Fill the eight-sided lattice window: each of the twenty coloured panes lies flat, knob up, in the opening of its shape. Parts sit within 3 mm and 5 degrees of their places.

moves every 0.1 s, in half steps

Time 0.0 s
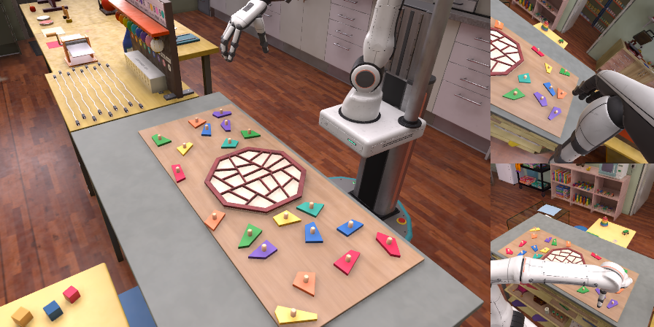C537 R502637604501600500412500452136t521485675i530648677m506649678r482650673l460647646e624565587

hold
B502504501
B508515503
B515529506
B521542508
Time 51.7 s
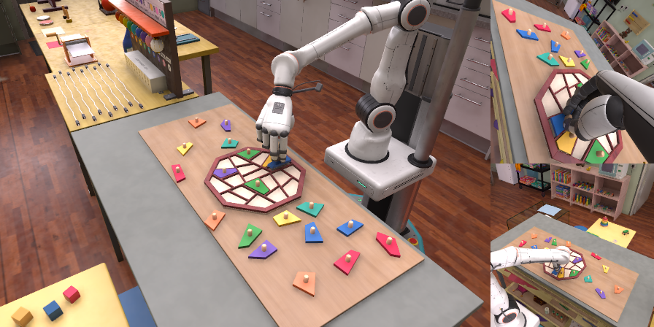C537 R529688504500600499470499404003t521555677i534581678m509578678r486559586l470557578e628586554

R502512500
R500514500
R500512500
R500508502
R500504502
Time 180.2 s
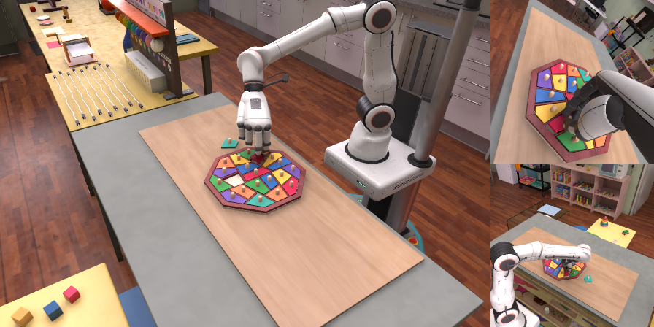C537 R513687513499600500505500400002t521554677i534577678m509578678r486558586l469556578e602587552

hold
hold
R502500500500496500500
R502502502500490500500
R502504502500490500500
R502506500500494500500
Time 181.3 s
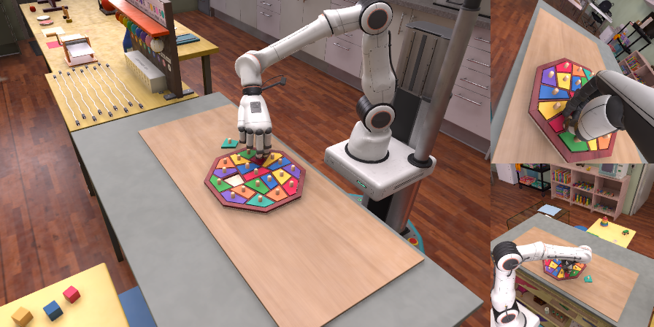C537 R513691513499600500511500401002t521554677i534577678m509578678r486558586l469556578e600588552

hold
R500500500
hold
Rt500502500i500499500m500499500
R502502502t499500500i500501500m500500501
Rt500499500m500501500
Rt500498500i500502500m500502500
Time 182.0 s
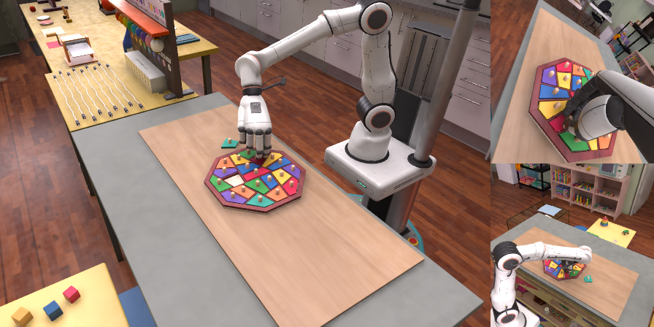C537 R513691513499600500511500401004t521553677i534578678m509579678r486558586l469556578e599588552

R500498500t500498500i500502500m500503499
Rt500497500i500503500m500503500
R502492500t501492500i500510500m500508500r500500503l500500502
R502484500t501492500i500510500m500508500
R500474502l500500504
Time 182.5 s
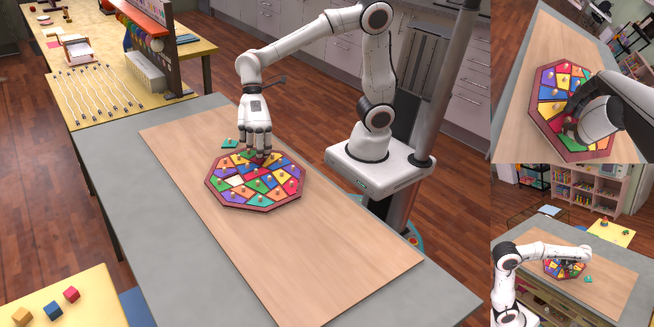C537 R513689513499600500511500401022t521544677i534588678m509588678r486558589l469556580e600588552

R495466507r500500503
R484462517500502500500r500500503
R468462530500506500500r500500503l501500502
R451472546500508498500r500499502
R433490561500510498500r500499502
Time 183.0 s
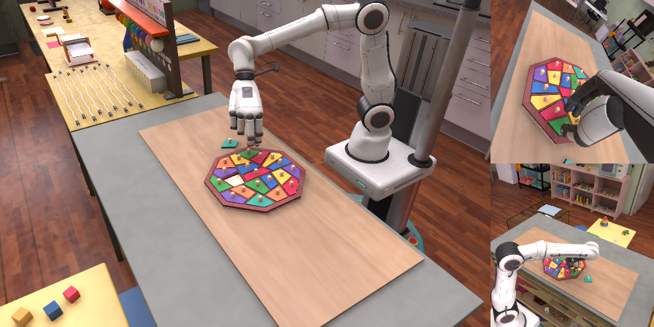C537 R504680521499600499507499400025t521543677i534590678m509589678r486558593l470556584e598589553

R424508569500512498500l500499501
R421518572500514498500
R431522564500512500500
R446524551502508502500l501500500
R465522532502506502500
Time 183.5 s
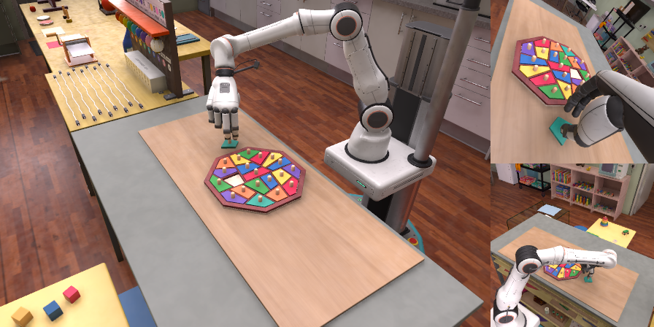C537 R486685537501600499497499400025t521543677i534590678m509589678r486557594l470555584e581595558

R483516517
R493508507
hold
R502498500
hold
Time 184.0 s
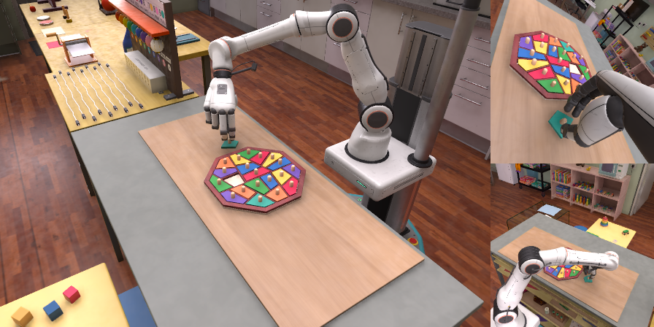C537 R484687539501600499496499400025t521543677i534590678m509589678r486557594l470556584e578596559

hold
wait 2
R502498498
R505498497
hold
hold
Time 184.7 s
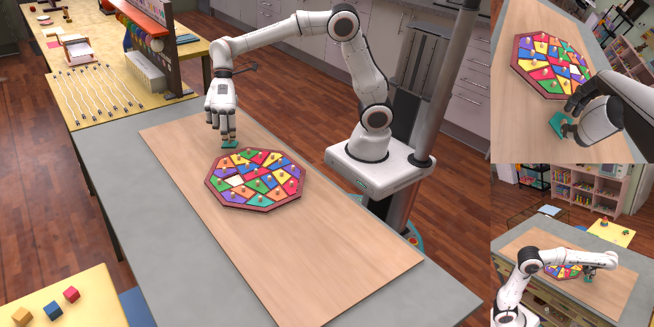C537 R485687539500600499496499400025t521543677i534590678m509589678r486557594l470556584e579596558

hold
R502510502t500506499i500493499m500495500
R502520502
R502524500t500506500i500494500m500495500
R502520500t500504500i500496500m500495500
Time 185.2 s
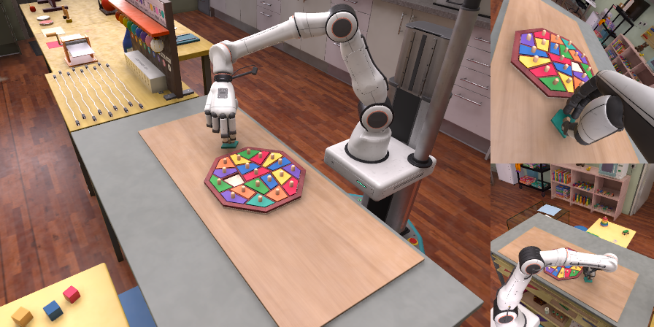C537 R485691539501600499496499400013t522549677i534583678m509584678r486557594l470556584e578596559

R502514500t500503500i500496500m500495500
R502506500t500504500i500495500m500495500
Rt500504500i500495500m500495500
Rt500504500i500495500m500495500
Rt500501500i499499500m500499500
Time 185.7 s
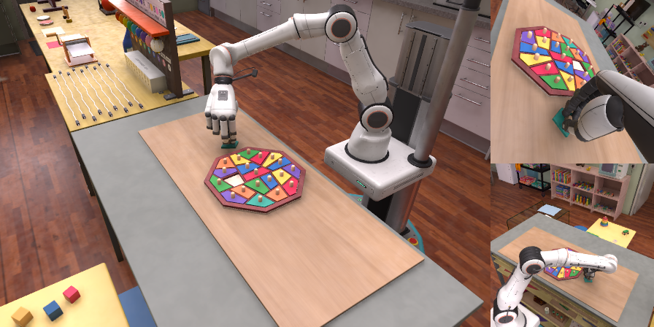C537 R485693539500600499496499400003t522553677i534577678m509577678r486557594l470556584e577597559

Rt500504499i499499499m500499499r500500498l500500498
Rr500500496l500500497
Rt500505499i500497499m500497499r500500496l500500496
Rr500500496l501501497
Rr500501497l500501497
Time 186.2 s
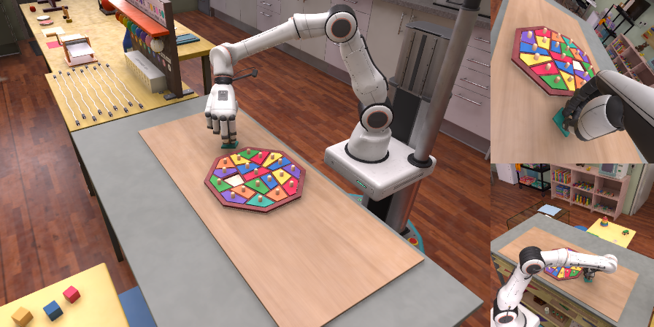C537 R485693539500600499496499400002t522554677i534577678m509577678r486557589l470556580e577597559

R500490500r500501497
R502480500
R502466498
R503456494500502500500
R503454482500508500500
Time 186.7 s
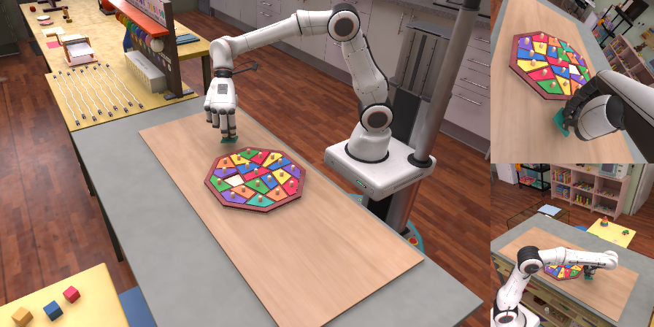C537 R485685538500600499494499400002t522554677i534576678m509577678r486558587l469557578e579595558

R506458467500514500500
R509468441502522500500
R512480417502530500500
R514490393500540502500
R516496383500546502500
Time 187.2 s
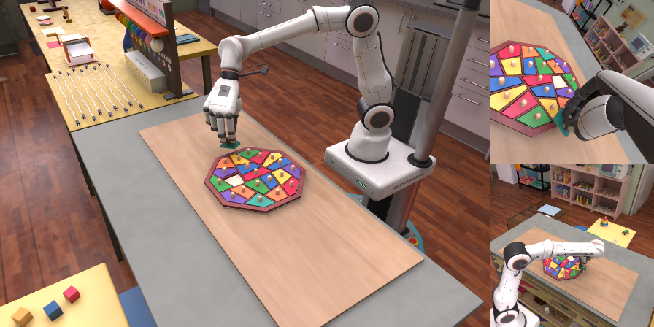C537 R487680517501600501467501406002t522554677i534576678m509577678r486558587l469557578e590591553

R517498379500546502500
R517498379499544504500
R515500389497542504500
R514502405497536504500
R510510429497526504500
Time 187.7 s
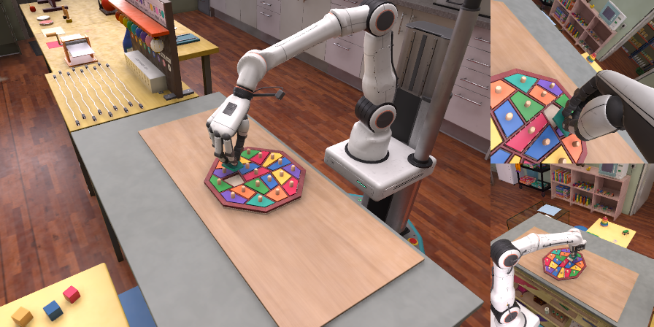C537 R490681488501600501434502425002t522554677i534576678m509577678r486558587l469557578e601588547

R507518452499518504500
R505524474500510502500
R504526489498504502500
R500522500
R500514502
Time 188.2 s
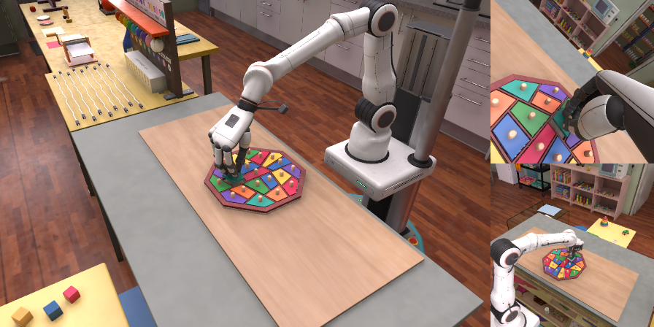C537 R491687483500600501429501429002t522554677i534576678m509577678r486558587l469557578e601588546

R502506502500500500500
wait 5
R500498502
hold
hold
R502498502
hold
R504502503
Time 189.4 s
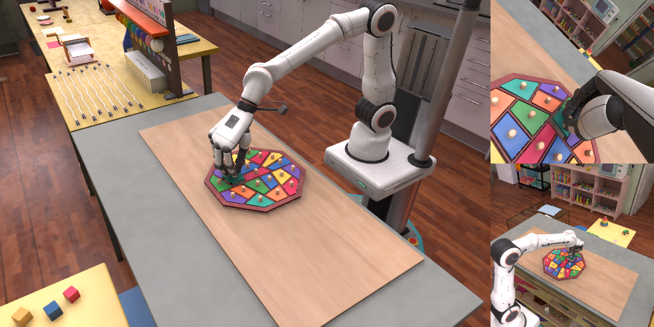C537 R491687483500600501429501429002t522554677i534576678m509577678r486558587l469557578e601588545

R504506503
R504510503
R502512502
R500512500
R500508500
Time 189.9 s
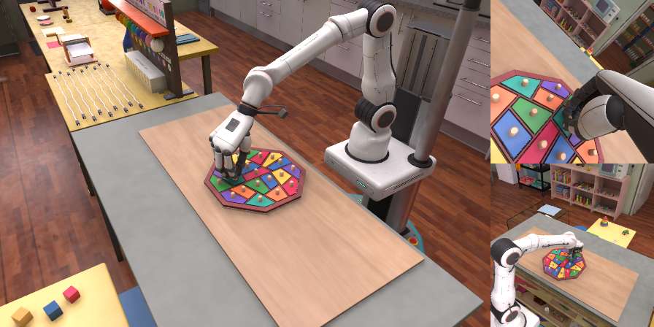C537 R491691483501600501429501429002t522554677i534576678m509577678r486558587l469557578e600588545

R502504500
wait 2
R502500502i499498500
Rt500501500i500499500m500499500
Rt500499500i500501500m500501500
hold
Rt500498500i500502500m500502500
R502496500t500497500i500503500m500503500
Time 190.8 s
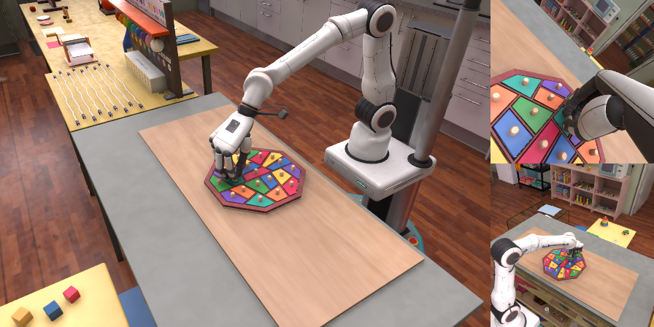C537 R491691484501600501429501429005t522552677i535579678m509579678r486558587l469557578e600588545

R502488500t500494500i500506500m500506500r500500501l500500501
R500478500t500490499i500511499m500511499r500500503l500500502
R500466502t500487500i499515500m500514500
R504452503t500485500i499517500m500516500r500500503l500500502
R511442506t500484500i500517500m500516500r499500503l500500502
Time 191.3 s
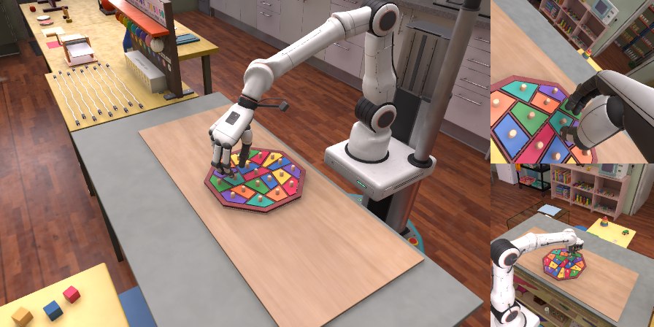C537 R491683484500600501429501429041t521535677i534598678m509598678r486558590l469557581e602588546

R520434512t500483500i500517500m500517500r499500503l501500502
R537430521t500482500i500517500m500517500r500500503l501500502
R553430531t500485500i500514500m500515500
R570436538l500499501
R581440544m500504500l500499501
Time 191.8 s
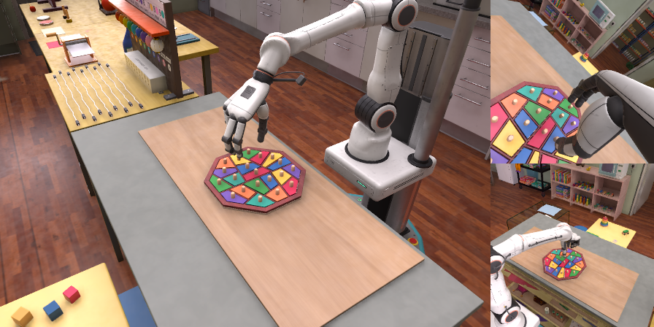C537 R502667490500600500429500429084t521514677i534619678m509620678r486558593l469556583e618586552

R583450544
R575464543
R561480534l501500501
R544492525
R526500515
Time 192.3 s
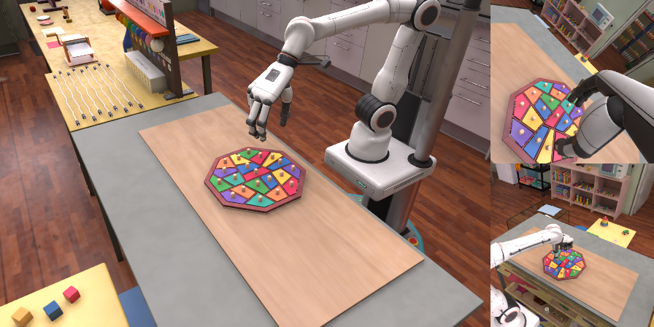C537 R521659500499600500429500429087t521512677i534620678m509621678r486558594l470556585e638588559

R513500509
hold
hold
hold
R500500500
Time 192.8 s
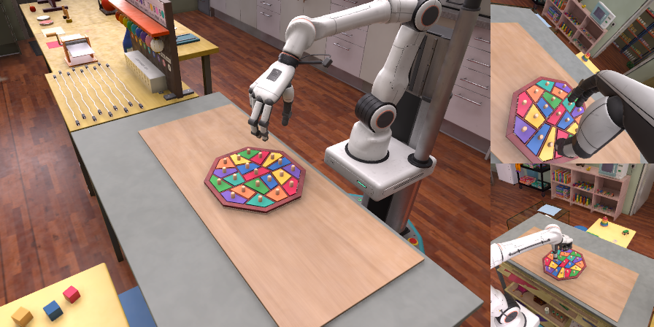C537 R522659500500600501429501429087t521512677i534620678m509621678r486558594l470556585e639588559

hold
R500500500
hold
R500500500
hold
